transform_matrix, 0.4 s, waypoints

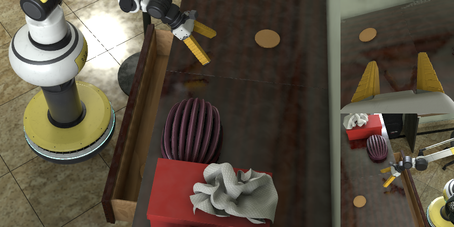R 720 -148 1004, 72 -4 -69, -5 -100 1, 111. Camera 795 -1434 2367, -11 58 -81, 99 16 -1
matrix: 0.687 -0.045 0.725 0.720 -0.024 -0.999 -0.040 -0.148 0.726 0.010 -0.688 1.004; gripper: 0.111

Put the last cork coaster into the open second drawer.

matrix: 0.658 0.095 0.747 0.852 0.063 -0.995 0.071 -0.064 0.751 0.001 -0.661 0.996
